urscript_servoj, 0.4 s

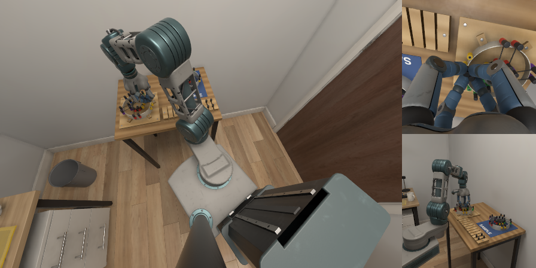R joints 6 -25 9 109 7 62 -19, 562 68 104, 2 -5 -100, 85 52 -1, 17, tips 0 -17 156, 11 0 157, 0 19 156, -11 0 157. Torso joints 511. Base. Camera -9 126 651, 37 -27 -89, -59 -81 0
servoj([0.1099, -0.4311, 0.1520, 1.8976, 0.1248, 1.0841, -0.3390])
rq_move(228)
set_thumb([0.000, -0.017, 0.156])
set_index([0.011, 0.000, 0.157])
set_middle([0.000, 0.019, 0.156])
set_ring([-0.011, 0.000, 0.157])
set_torso([0.511])
set_base([0.000, 0.000, 0.0000])

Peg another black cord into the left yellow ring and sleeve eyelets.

servoj([0.0772, -0.4434, 0.2595, 1.8452, 0.1044, 1.0145, -0.3983])
rq_move(252)
set_thumb([0.000, 0.011, 0.138])
set_index([-0.028, 0.000, 0.124])
set_middle([0.000, -0.022, 0.125])
set_ring([0.029, 0.000, 0.123])
set_base([0.000, 0.000, 0.0001])
